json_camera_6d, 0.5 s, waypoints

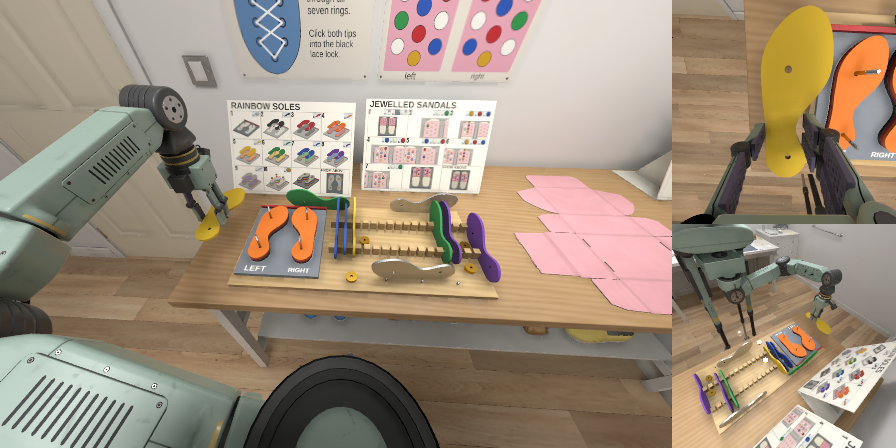R -308 -24 556, 0 71 71, 100 1 -1, 46. Base. Head 3 45. Camera 496, 0 -71 -71
{"arm": {"position": [-0.308, -0.024, 0.556], "rotation": [0.014, -0.709, 0.705, 1.000, 0.013, -0.007], "gripper": 0.046}, "base": [0.000, 0.000, 0.000], "head": [0.051, 0.785]}

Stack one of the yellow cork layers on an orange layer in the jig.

{"arm": {"position": [-0.204, -0.020, 0.560], "rotation": [0.050, -0.704, 0.709, 0.999, 0.037, -0.034], "gripper": 0.037}, "base": [0.000, 0.000, 0.000], "head": [0.050, 0.785]}
